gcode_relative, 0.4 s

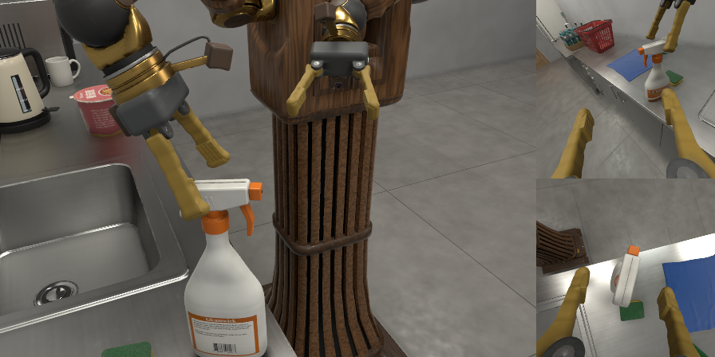R 587 -463 1183, 20 37 -91, 87 -49 -1, 100. L 482 -241 1195, 74 -52 -42, -58 -82 0, 100. Camera 1052 -567 1446, -81 31 -49, 38 92 -4

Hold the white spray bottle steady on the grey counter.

T1 G91 G1 X3.4 Y5.4 Z-12.7
